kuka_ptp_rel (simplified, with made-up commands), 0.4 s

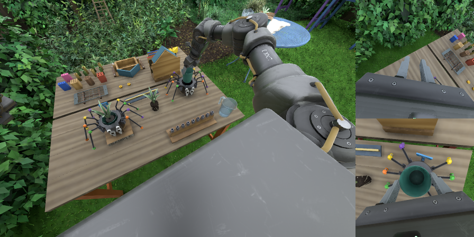R joints 94 40 -117 51 -51 16 95, 706 -472 199, 33 9 -94, 25 -97 0, 79. L joints 127 25 -141 109 -71 -19 30, 617 384 368, 53 49 -69, 68 -73 0, 28. Torso joints 832. Base. Camera 110 -36 714, 46 -28 -84, -51 -86 0

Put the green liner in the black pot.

R: PTP_REL {A1 -4.29, A2 -1.52, A3 0.43, A4 -3.99, A5 2.89, A6 0.36, A7 -0.62}
R: GRIP(76.6)
